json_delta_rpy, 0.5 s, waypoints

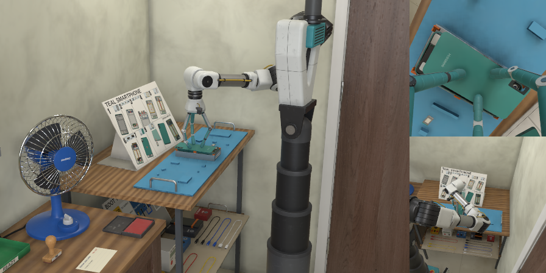R 491 -185 57, 0 0 -100, 98 19 0, 42, tips 0 -27 200, 24 14 200, -23 14 200. Base. Camera -507 1681 809, 43 -84 -32, -89 -46 1

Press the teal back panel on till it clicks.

{"arm": {"position": {"x": -5.7, "y": -3.5, "z": -0.1}, "rotation": {"roll": 0.3, "pitch": -0.4, "yaw": 0.5}, "thumb": {"thumb_x": 0.0, "thumb_y": -0.1, "thumb_z": 0.0}, "index": {"index_x": 0.4, "index_y": -0.4, "index_z": 0.1}, "middle": {"middle_x": -1.2, "middle_y": 0.4, "middle_z": 0.5}}, "base": {"forward": 0.0, "left": -0.1, "turn_left": 0.0}}
